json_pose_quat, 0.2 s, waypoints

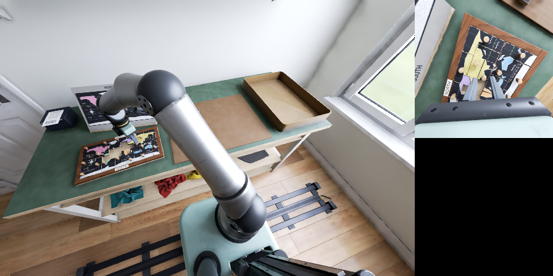R 510 363 62, 0 0 -100, -85 -52 0, 28. Base. Camera 2 128 631, 57 -18 -80, -30 -95 0
{"arm": {"position": [0.510, 0.363, 0.062], "rotation": [0.002, -0.873, 0.488, -0.001], "gripper": 0.028}, "base": [0.000, 0.000, 0.000]}

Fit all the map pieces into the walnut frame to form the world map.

{"arm": {"position": [0.518, 0.342, 0.071], "rotation": [0.001, -0.907, 0.420, 0.000], "gripper": 0.030}}
